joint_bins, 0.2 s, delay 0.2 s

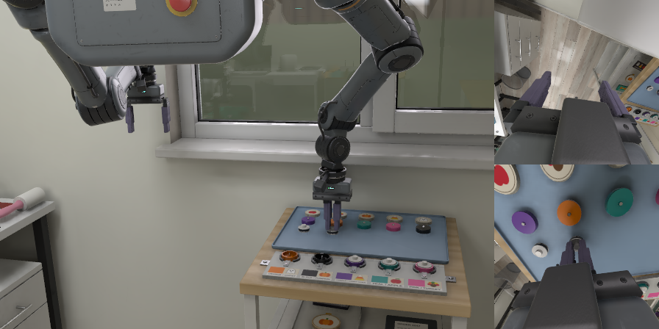R joints 59 34 -105 65 -50 -11 131, 466 -287 29, 0 0 -100, -18 -98 0, 12. L joints 34 -5 11 73 -32 -109 25, 599 229 264, 0 0 -100, 0 -100 0, 94. Torso joints 698. Base. Camera -943 -260 586, 95 13 -27, 12 -99 -4

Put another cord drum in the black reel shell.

132 136 131 143 122 123 133 20 128 128 128 128 128 128 128 255 128 128 128 128
